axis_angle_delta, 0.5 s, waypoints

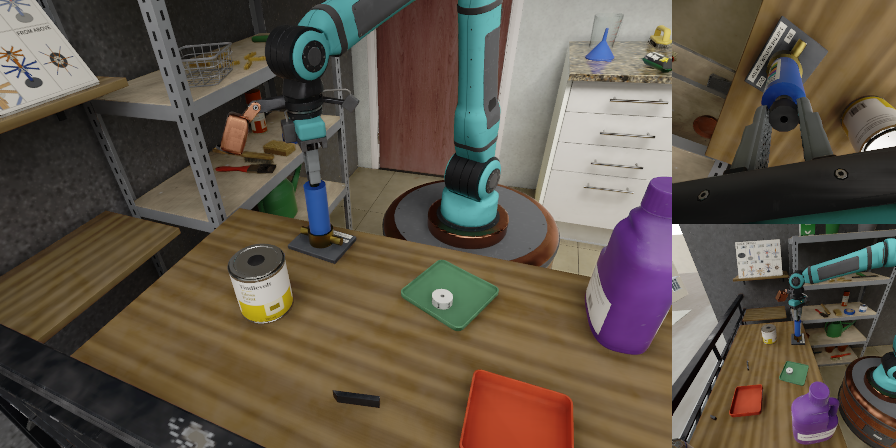R 604 -298 177, 0 0 -100, 83 56 0, 25. Camera 1254 -1 542, -76 -31 -57, -31 95 -9

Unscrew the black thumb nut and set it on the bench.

position: 0.0 0.0 0.1; rotation: 0.01 0.00 1.00 75.4; gripper: 1.9
